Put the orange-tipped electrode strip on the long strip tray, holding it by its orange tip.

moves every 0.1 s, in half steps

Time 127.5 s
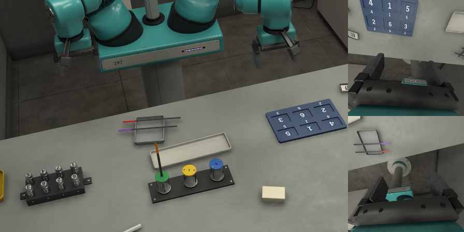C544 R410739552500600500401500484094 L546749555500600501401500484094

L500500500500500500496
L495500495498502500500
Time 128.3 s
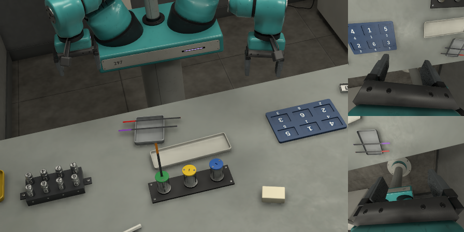C544 R410739552500600500401500484094 L536750544487598482401488504074

L443504441476522514494
L441504440475524516500
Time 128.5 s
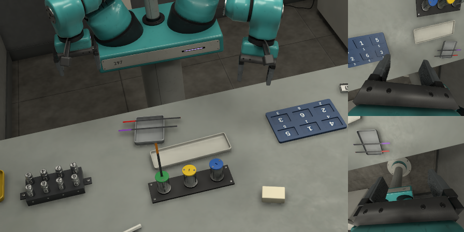C544 R410739552500600500401500484094 L528750536478594474403482516068

L443504441475524516495
L444504443475522514500
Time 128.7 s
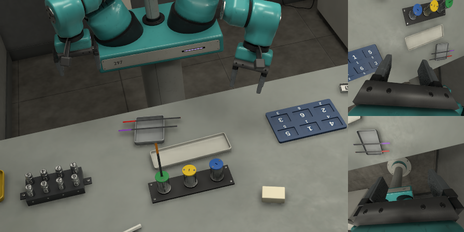C544 R410739552500600500401500484094 L522751529470590467406479527063

L441504442473524515495
L443502441475524514500
